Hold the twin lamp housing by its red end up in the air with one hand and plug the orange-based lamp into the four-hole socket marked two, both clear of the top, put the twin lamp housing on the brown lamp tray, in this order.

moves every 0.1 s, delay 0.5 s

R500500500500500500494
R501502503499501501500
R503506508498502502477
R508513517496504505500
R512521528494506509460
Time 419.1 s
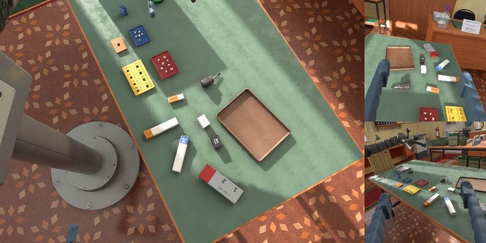C575 R448683229531514594595498469124e355712183 L493689391538531413408499460124e386680439

R517529539491508512476
R521535548489510515479e511509511
R523539553487512516500e517510512
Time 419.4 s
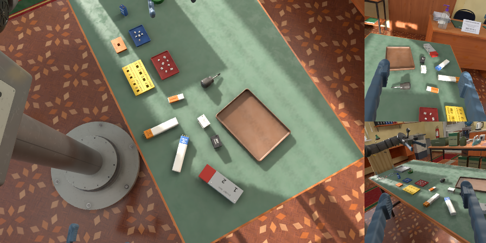C575 R448683229531514594595499469124e355712183 L493689391538531413408499460124e386680439

R524540555486513517493e524511513
R524540556486513516500e530510513
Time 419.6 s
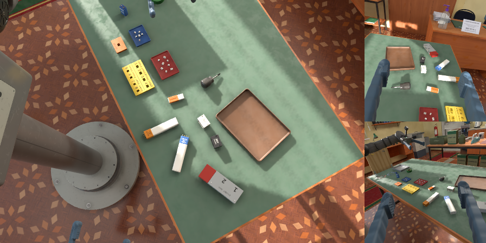C575 R449685231532517593594500467103e355713183 L493689391538531413408499460124e386680439

R524540556486513516500e536510515
R524541556486513515500e541510519
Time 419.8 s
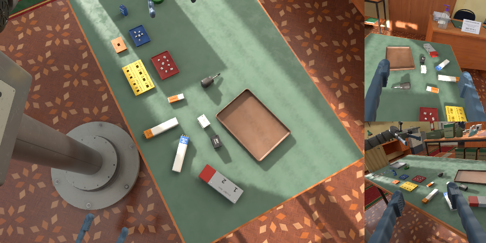C575 R451689236535522591593504464079e356714184 L493689391538531413408499460124e386680439

R524541555485513514500e546510523
R524540555485513513500e550507525
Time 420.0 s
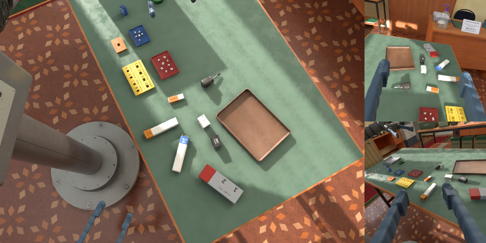C575 R455695244537531587590510458062e358715186 L493689391538531413408499460124e386680439

R523540555485513512500e556501520
R522537552486512510500e563486502
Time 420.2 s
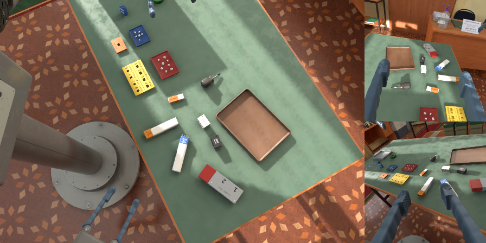C575 R459701253539541582586514451056e362717188 L493689391537531413408499460124e386680439

R519533547488510508500e573465479
R517529541489509507500e584443465
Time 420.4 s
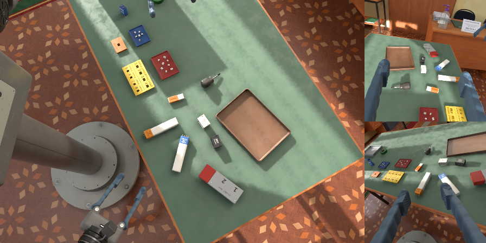C575 R463708262541551576581518445056e368718191 L493689391537531413408499460124e386680439

R515528536490509506500e592427466
R514528532491509506500e594417478
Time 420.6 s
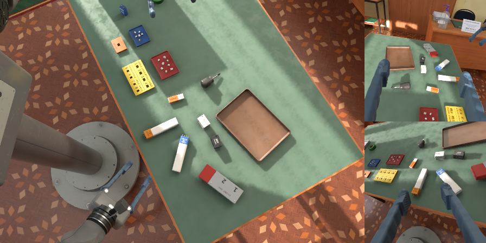C575 R466714270541559569576519438056e376720195 L493689391537531413408499460124e386680439

R515529529491509505500e590416496
R516530530491509505500e586418518
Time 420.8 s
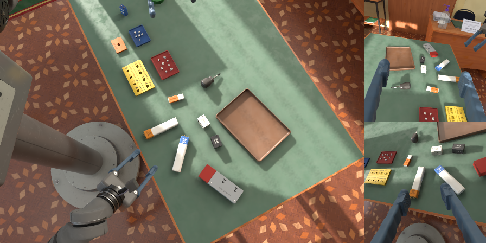C575 R470720279542567562571519432056e385719197 L493689391537531413408499460124e386680439

R519533536490510505500e584422545
R522536541488512504500e575435568
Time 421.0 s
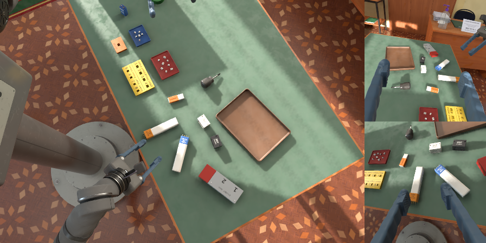C575 R473725287542572555567517427056e397713192 L493689391537531413408499460124e386680439

R523535542487512503500e559453579
R521531539488512501500e541472578
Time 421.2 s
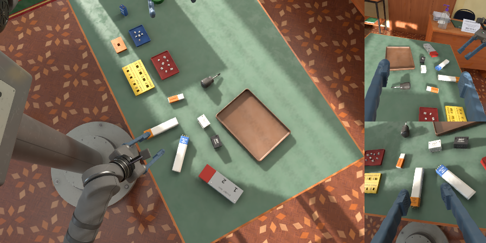C575 R475729293542576549563515423056e412701188 L493689391537531413408499460124e386680439

R516523531491509501500e527480564
R510516523494506500500e517484547
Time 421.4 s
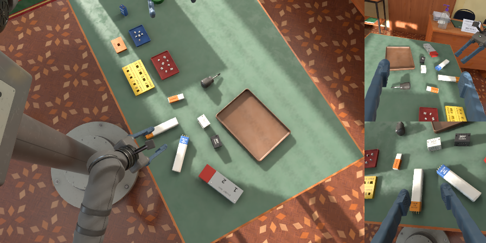C575 R477733298543579544558513420056e426688189 L493689391537531413408499460124e386680439

Re510489528
R503504506
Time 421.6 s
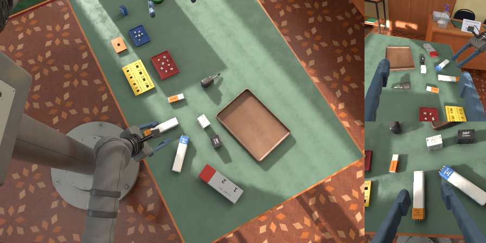C575 R480739305543582537553510416056e439677198 L493689391537531413408499460124e386680439

R501501502500501500500
hold
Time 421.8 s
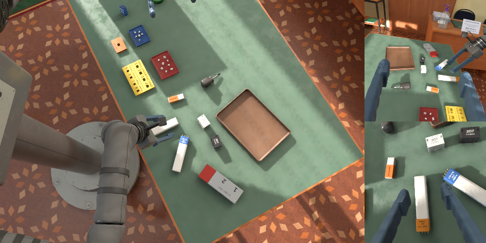C575 R484744311544585528547505412056e447672211 L493689391537531413408499460124e386680439

hold
hold
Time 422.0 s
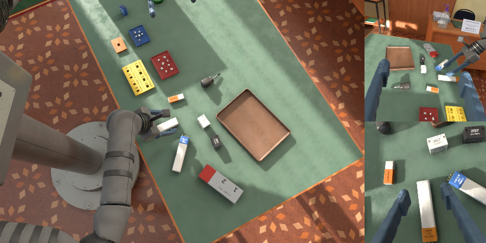C575 R486747315545586523544501410056e450669220 L493689391537531413408499460124e386680439

R501505500e501499503
R502510501e501499505
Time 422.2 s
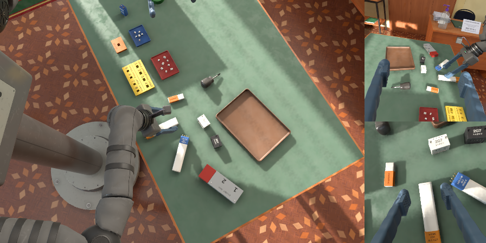C575 R486748317545587521543500410056e451668223 L493689391538531413408499460124e386680439

R504518502e501499509
R505523503
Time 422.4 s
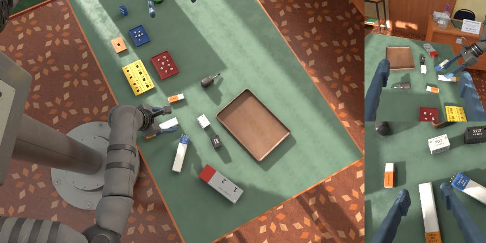C575 R487748317545587521542500409056e451668223 L493689391538531413408499460124e386680439

R506526502
R505525503
R504520502
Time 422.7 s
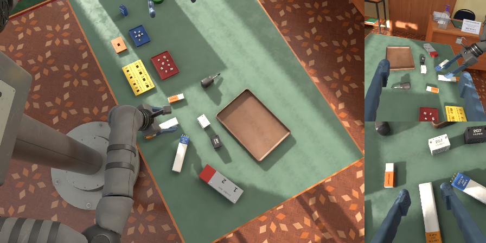C575 R486749317545587522542500409056e451668223 L493689391538531413408499460124e386680439

R503515502
R502509501
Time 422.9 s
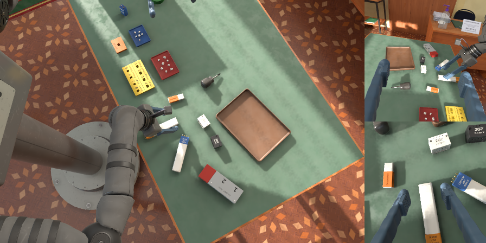C575 R487751317545587521542500409056e451668224 L493689391538531413408499460124e386680439

hold
R500502500
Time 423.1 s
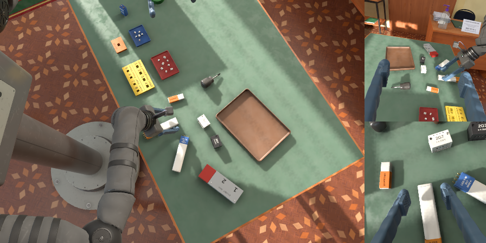C575 R488755318545587521542500409056e451669226 L493689391538531413408499460124e386680439

R500500500500500500460
R500500500500500500460
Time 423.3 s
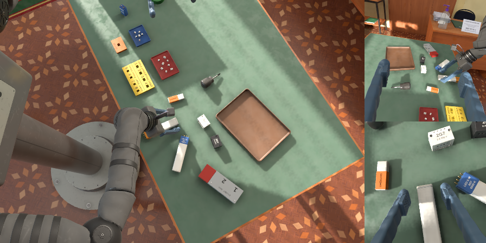C575 R489759318545587521542500409056e450671227 L493689391538531413408499460124e386680439

R500500500500500500460
hold
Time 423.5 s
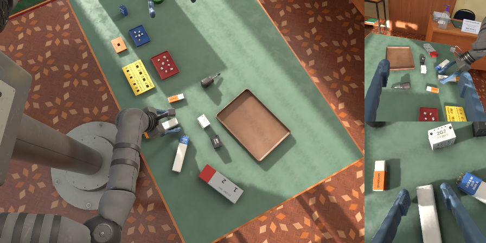C575 R489760318545587521542500409056e450673227 L493689391538531413408499460124e386680439

R500500500500500500460
R500500500500500500490
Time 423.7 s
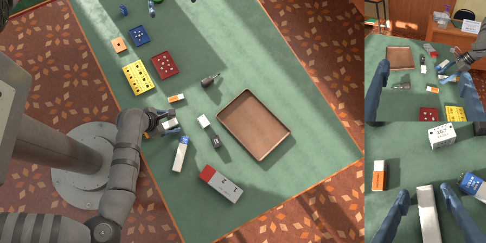C575 R489761318545587522542500409056e450673228 L493689391538531413408499460124e386680439

R500500500500500500490
R500500500500500500490
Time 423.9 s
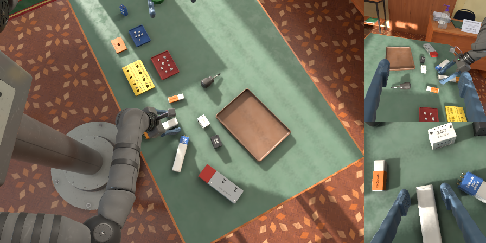C575 R489761318545587521542500409053e450673228 L493689391538531413408499460124e386680439

hold
hold
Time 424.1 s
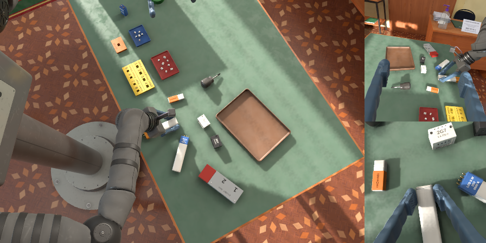C575 R489761318545587522542500409030e450673228 L493689391538531413408499460124e386680439

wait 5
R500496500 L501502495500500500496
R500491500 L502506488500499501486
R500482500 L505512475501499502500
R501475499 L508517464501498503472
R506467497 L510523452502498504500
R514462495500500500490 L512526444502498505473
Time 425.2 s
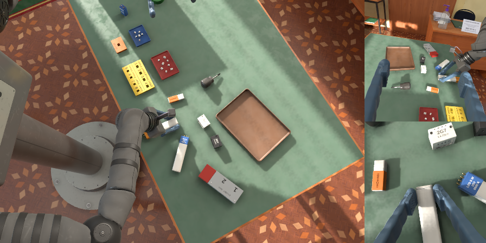C575 R489761318545587521542500409030e450673228 L493689391538531413408499460124e386680439

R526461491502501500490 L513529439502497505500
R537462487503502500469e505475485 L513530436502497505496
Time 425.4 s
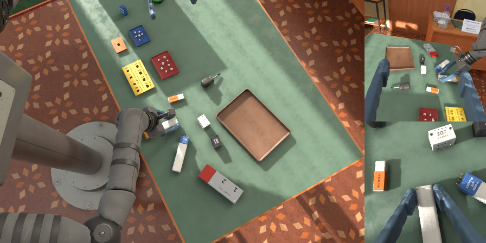C575 R489759318545586522542500409030e450672227 L493690389538531413408498460124e386680439

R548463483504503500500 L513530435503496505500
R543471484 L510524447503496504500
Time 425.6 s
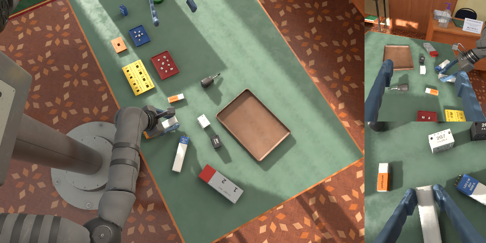C575 R489755318545586522542500409031e451670227 L494693384538532413409497459101e387682438

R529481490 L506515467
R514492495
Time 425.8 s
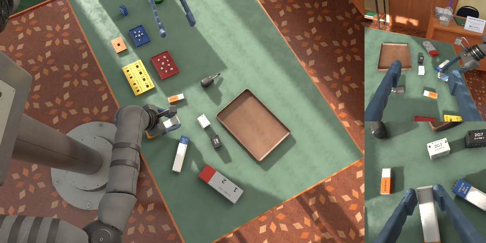C575 R492749317546586522542500409029e452667225 L496697375538535414409495458086e388684437

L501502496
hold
